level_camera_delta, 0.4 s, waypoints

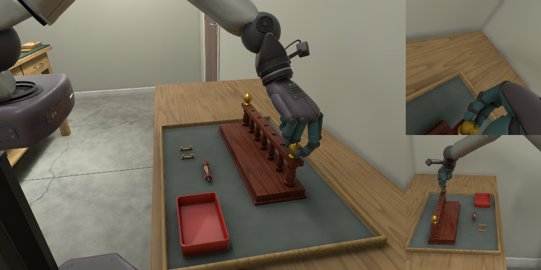R 184 276 449, 0 100 2, 53 1 -85, 17, tips 18 31 124, 24 63 125, 6 63 124, -10 42 56, -22 42 51. Base. Camera 1265, -1 48 88, 100 2 0

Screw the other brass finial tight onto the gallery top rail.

R501501500498618501485t500522492i498488496m500492497r500500500l501499501 B500500500
